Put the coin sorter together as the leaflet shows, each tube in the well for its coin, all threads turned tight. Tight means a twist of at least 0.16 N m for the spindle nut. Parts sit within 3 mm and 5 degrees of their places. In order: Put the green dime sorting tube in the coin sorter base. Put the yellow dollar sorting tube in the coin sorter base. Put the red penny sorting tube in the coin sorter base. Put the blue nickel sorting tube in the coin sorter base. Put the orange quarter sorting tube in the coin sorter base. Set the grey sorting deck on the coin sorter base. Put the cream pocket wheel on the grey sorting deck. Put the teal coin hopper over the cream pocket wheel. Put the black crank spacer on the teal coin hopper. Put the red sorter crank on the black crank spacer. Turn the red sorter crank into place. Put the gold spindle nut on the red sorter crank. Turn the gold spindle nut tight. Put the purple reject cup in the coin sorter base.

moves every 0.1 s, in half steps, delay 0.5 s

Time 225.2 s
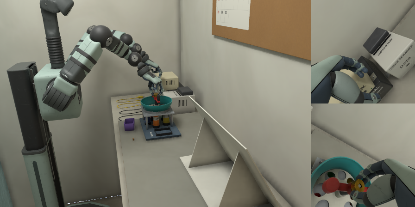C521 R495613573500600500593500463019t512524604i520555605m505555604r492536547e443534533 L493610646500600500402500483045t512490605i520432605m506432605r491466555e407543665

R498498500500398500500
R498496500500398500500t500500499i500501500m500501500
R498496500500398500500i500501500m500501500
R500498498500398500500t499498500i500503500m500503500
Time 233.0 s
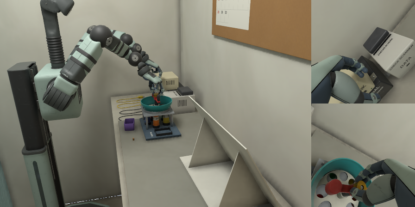C521 R496613575500600500593500464015t515527604i520550604m506558605r492536547e443534533 L493611646500600500402500483045t512490605i520432605m506432605r491466555e407543666

R498502498502474498500t497499500i500501499m500504500
Rt497499499i500501499m500503500
Rt497499499m500501500
R498500498t496500500i499501501m500497500r500499507
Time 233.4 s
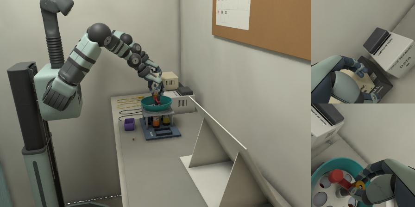C521 R495612574499600499595501532020t518523604i521554605m505558606r492535548e447532510 L493610646500600500402500483045t512490605i520432605m506432605r491466555e407543665

Rt497498500i499499501m500494499
Rm500494500
Rt500503500i499500500m500499500
Rt501511498i499496499m500497499r500501499
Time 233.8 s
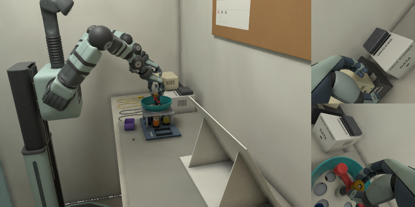C521 R495613574500600500591500542025t515521604i521555604m505562606r492535548e448533506 L493610646500600500402500483045t512490605i520432605m506432605r491466555e407543665

Rt501518496i499493498m500494497r500500497
R498500498500508500500
R500500500500546500500t501516495i499492497m500493497r500500498
R500500500500586500500t501516495i499491497m500492497r500500498
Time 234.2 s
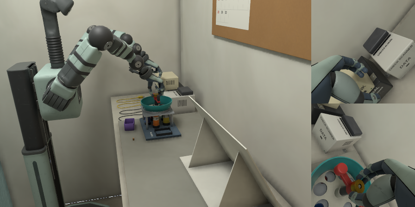C521 R496613574500600500591500542023t513520604i520555605m505556605r492534555e448533506 L493610646500600500402500483045t512490605i520432605m506432605r491466555e407543665

R498500502498604500500t502518494m499491497r500500498
R498500500498602500500t506518494r500500498
R498500498500566498500t510517495r500500498
R497500493i499495499r500500498
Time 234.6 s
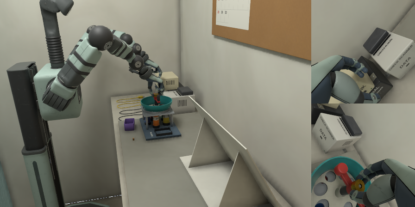C521 R495613573499600500593501536019t513524604i520555605m505556605r492534552e447532511 L493610646500600500402500483045t512490605i520432605m506432605r491466555e407543666

hold
Rt503513496m500487495r500501498
R495500491500496500500t501509497i499497499m500492497r500501499
R498500489500466502500t500503499i500499499m500497499r500500501
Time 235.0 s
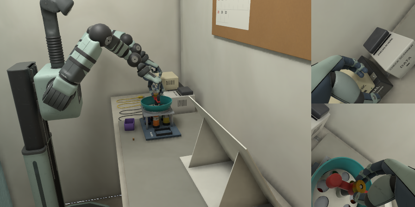C521 R496613575499600500595500468017t508525603i520551604m505558605r492534550e443534533 L493611647500600500402500483045t512490605i520432605m506432605r491466555e407543666

R498498489500434502500t499500500i500501500m499500500r500499501
R498498489500420500500t499500500m499501500
R497498491500416500500t498500500m500502500e522500398
R499500494500414500500t497500499i500500499m500502500
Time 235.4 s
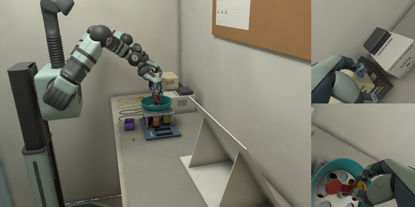C521 R496613575500600500593500464015t515527603i520551604m506558605r492534548e443534533 L493611646500600500402500483045t512490605i520432605m506432605r491466555e407543666

R501502496502418498500t497498499i499501499m500504500
R499500496502448498500i499502499m500503500
R498500498t497500500m500501500
Rm500499500
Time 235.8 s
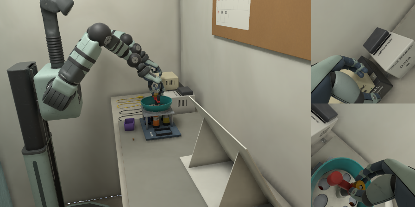C521 R495612574499600499600501509019t517524604i521553605m505558605r492534549e446531516 L493610646500600500402500483045t512490605i520432605m506432605r491466555e407543665

hold
Rt498498501i500503502m500498500r500500507
Rt499499501i500500502m500495500
Ri500498501m500495500
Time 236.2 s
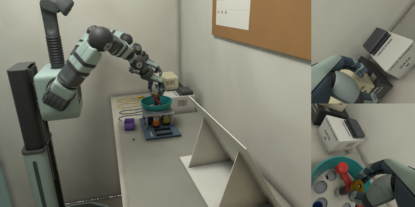C521 R496613573500600500586501552026t515521604i520556604m505562605r492534549e448534503 L493610646500600500402500483045t512490605i520432605m506432605r491466555e407543665

Rt500501500i500498500m500497500
Rt501510498i500496499m500497499r500500499
Rt500503500i500498500m500499500r499500500
Rt500503500m500499500
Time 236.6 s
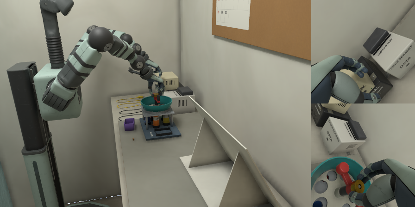C521 R496613573500600500585500552027t513519604i520558605m505560605r492533552e449534503 L493610646500600500402500483045t512490605i520432605m506432605r491466555e407543665

Rt501510498i499495499m500495499r500500499
R498500500500504500500t502518495i499492498m500492497r501500497
R498500500500534500500i499492497
R498500500500566500500t502516495r500500498
R498500502500580500500t502514496i499493498r500500498
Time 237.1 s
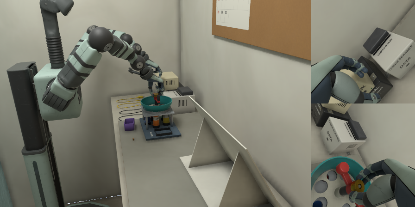C521 R496613574500600500585500552021t512521605i520555606m505555605r491534555e449534503 L493610646500600500402500483045t512490605i520432605m506432605r491466555e407543665

R498500500500584500500t504512497i499495499r500500498
R498500500500584500500r500500498
R496500499500578500500t508511498r500500498
R496500499500550500500t509510498i499496499m499494498r500500498
Rt506508498i499497499r500501498
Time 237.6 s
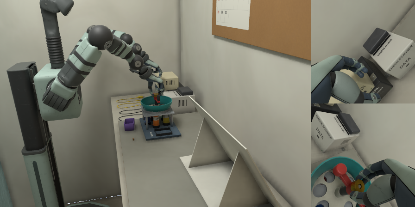C521 R496613574499600500597501523018t510523604i520553605m505555605r492534552e446532516 L493610646500600500402500483045t512490605i520432605m506432605r491466555e407543665

Rt503506498m499493498
R495500493500500500500t500505499i499498500
R495500495500494500500t499504499m500495498r500501500
R497500495500458500500t499502500i500499500m500498500r499500500
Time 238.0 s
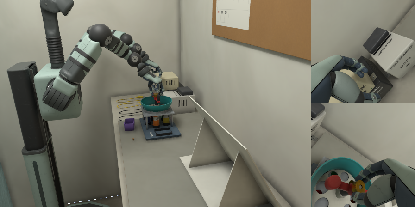C521 R496613574499600500594501466019t511523604i520553605m506557606r492534550e443534533 L493611646500600500402500483045t512490605i520432605m506432605r491466555e407543665

R497500493500420500500t499500500i500500499m500501500r500499500e518482406
R497498491500402500500r500499500
R497500493500398500500t499499500i500501500m500502500
R498500498500398500500
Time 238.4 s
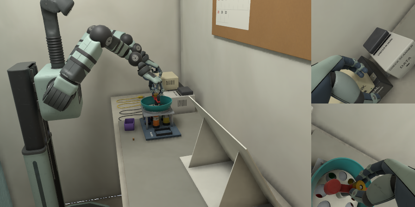C521 R496613574500600500593500463018t515524604i520553605m505557606r492535548e443534533 L493610646500600500402500483045t512490605i520432605m506432605r491466555e407543666

R500502498502404500500t499498500i500502500m500503500
R500500498502438498500t499497500i500503500
R500500498502476498500
Rt498498499i500501500m500501500
